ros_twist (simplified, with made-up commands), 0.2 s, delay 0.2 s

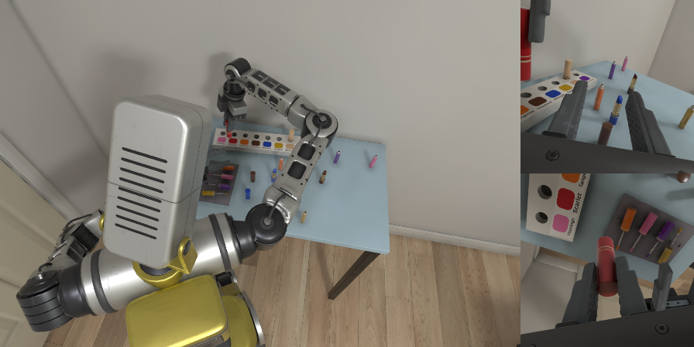R 489 -269 186, -3 20 -98, -99 -12 1, 18. L 393 -223 149, -2 -100 0, -100 2 1, 40. Base. Camera -216 -89 999, 50 -22 -84, -35 -94 3

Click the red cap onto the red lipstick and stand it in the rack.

right_twist: {linear: {x: 0.137, y: -0.067, z: -0.161}, angular: {x: 0.00, y: 0.01, z: -0.63}}
right_gripper: {position: 0.000}
left_twist: {linear: {x: 0.000, y: 0.000, z: 0.000}, angular: {x: 0.00, y: 0.00, z: 0.00}}
left_gripper: {position: 0.040}
cmd_vel: {linear: {x: 0.000, y: 0.000}, angular: {z: 0.00}}
